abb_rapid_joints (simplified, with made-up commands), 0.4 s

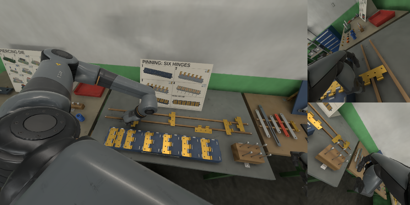R joints 88 126 -117 128 -130 30 -151, 401 -428 178, 6 -33 -94, 99 17 0, 6, tips 17 30 108, 25 62 109, 6 44 75, -13 41 66. L joints 59 66 -92 108 -112 94 1, 354 286 49, 5 2 -100, 48 -88 0, 16, tips 17 -23 108, 26 -69 109, 6 -44 75, -13 -40 66. Torso joints 780. Base. Head 26 54. Camera 116 32 676, 53 26 -81, 44 -90 0
T_ROB_R: MoveAbsJ [88.1,125.6,-117.3,128.3,-130.5,30.2,-151.3], v10, fine, tool0;
T_ROB_R: g_MoveTo 6.3;
T_ROB_R: Set_thumb [17.1,30.1,107.8];
T_ROB_R: Set_index [25.3,62.1,109.3];
T_ROB_R: Set_middle [5.6,43.7,75.0];
T_ROB_R: Set_ring [-13.1,40.6,66.4];
T_ROB_L: MoveAbsJ [59.2,66.0,-92.5,108.0,-112.4,94.3,1.2], v10, fine, tool0;
T_ROB_L: g_MoveTo 16.4;
T_ROB_L: Set_thumb [17.3,-23.4,108.0];
T_ROB_L: Set_index [26.0,-69.2,109.0];
T_ROB_L: Set_middle [5.6,-43.5,75.2];
T_ROB_L: Set_ring [-13.1,-40.5,66.3];
Set_torso [780.5];
Set_base [0.0,0.0,0.0];
Set_head [25.8,53.9];

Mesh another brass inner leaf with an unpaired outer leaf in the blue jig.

T_ROB_R: g_MoveTo 6.2;
T_ROB_R: Set_thumb [17.2,30.1,107.8];
T_ROB_R: Set_index [25.9,62.2,109.6];
T_ROB_R: Set_middle [5.6,43.7,75.1];
T_ROB_R: Set_ring [-13.3,40.6,66.5];
T_ROB_L: MoveAbsJ [58.2,62.9,-93.2,101.8,-114.5,92.3,-1.6], v80, fine, tool0;
T_ROB_L: g_MoveTo 16.6;
T_ROB_L: Set_thumb [17.4,-23.3,108.0];
T_ROB_L: Set_index [26.1,-69.0,108.9];
T_ROB_L: Set_middle [5.6,-43.5,74.9];
T_ROB_L: Set_ring [-13.2,-40.5,66.1];
